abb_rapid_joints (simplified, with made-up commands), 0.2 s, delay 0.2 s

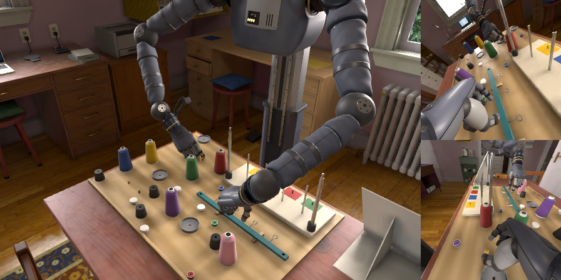R joints 45 47 -107 86 138 -26 -67, 284 -131 53, -48 26 -84, 46 89 0, 19, tips 15 23 125, 15 71 125, 6 43 74, -10 40 66, -22 39 59. L joints 33 30 -51 60 87 -68 -83, 472 186 66, -13 0 -99, 2 100 0, 18, tips 15 -24 124, 15 -70 125, 6 -44 74, -10 -40 66, -21 -39 60. Torso joints 873. Base. Camera 1048 582 746, -65 -56 -52, -65 76 -1
T_ROB_R: MoveAbsJ [45.0,46.8,-107.2,86.5,138.3,-25.7,-66.5], v10, fine, tool0;
T_ROB_R: g_MoveTo 19.2;
T_ROB_R: Set_thumb [14.7,22.7,124.6];
T_ROB_R: Set_index [15.3,70.7,125.3];
T_ROB_R: Set_middle [5.8,43.1,73.9];
T_ROB_R: Set_ring [-9.8,39.9,65.9];
T_ROB_R: Set_little [-21.6,39.0,59.2];
T_ROB_L: MoveAbsJ [32.9,30.1,-50.7,60.2,87.5,-67.9,-82.9], v10, fine, tool0;
T_ROB_L: g_MoveTo 18.0;
T_ROB_L: Set_thumb [14.8,-23.7,124.1];
T_ROB_L: Set_index [15.0,-69.9,125.4];
T_ROB_L: Set_middle [6.3,-43.5,74.0];
T_ROB_L: Set_ring [-9.5,-39.9,66.2];
T_ROB_L: Set_little [-21.5,-38.9,59.6];
Set_torso [873.1];
Set_base [0.0,0.0,0.0];

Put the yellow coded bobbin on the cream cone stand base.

T_ROB_R: MoveAbsJ [40.8,44.6,-104.0,81.3,139.0,-27.2,-70.0], v150, fine, tool0;
T_ROB_R: g_MoveTo 8.1;
T_ROB_R: Set_thumb [14.8,31.2,123.8];
T_ROB_R: Set_index [15.3,64.5,124.5];
T_ROB_R: Set_middle [5.8,44.0,73.3];
T_ROB_R: Set_ring [-9.8,40.0,66.0];
T_ROB_R: Set_little [-21.4,39.0,59.2];
T_ROB_L: MoveAbsJ [33.0,30.1,-50.7,60.1,87.5,-67.9,-83.0], v10, fine, tool0;
T_ROB_L: Set_thumb [14.5,-23.7,124.6];
T_ROB_L: Set_index [14.8,-70.1,125.4];
T_ROB_L: Set_middle [6.2,-43.6,73.6];
T_ROB_L: Set_ring [-9.6,-40.1,66.0];
T_ROB_L: Set_little [-21.3,-39.0,59.2];
Set_base [0.1,0.0,0.0];
